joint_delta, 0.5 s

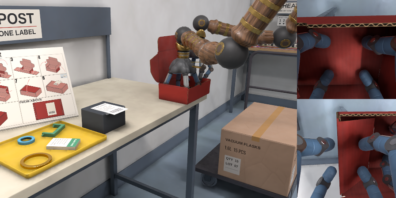R joints 46 32 -72 95 37 -101 -14, 645 -173 921, -1 10 -100, 70 71 6, 65, tips 0 -42 179, 42 1 179, 1 43 179, -42 0 179. L joints 5 28 -45 79 19 -99 -6, 644 -23 871, 0 0 -100, -70 71 0, 79, tips 0 49 179, 51 0 179, 0 -50 179, -50 -1 179. Torso joints 534. Base. Camera -36 1197 1264, 56 -78 -29, -81 -59 0

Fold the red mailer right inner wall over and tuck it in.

R488504462461455526511499i502499501m499499500r500500500 L501497499494498510497503t500502501i498496501m500500500r496497501 T498 B500500500
